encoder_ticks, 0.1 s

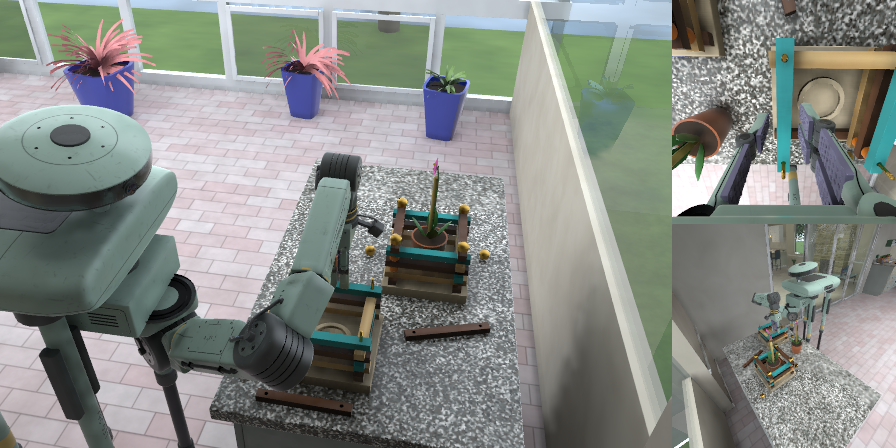R joints 37 118 -58 110 -52 106 88, 540 175 156, 0 0 -100, -2 -100 0, 35. Torso joints 611. Base. Camera 688 -748 967, -14 80 -59, 99 17 0
2468,3386,1386,3295,1459,3259,3044,35,611,0,0,2048

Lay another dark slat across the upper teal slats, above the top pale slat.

2444,3382,1377,3232,1435,3292,2985,35,610,0,0,2048
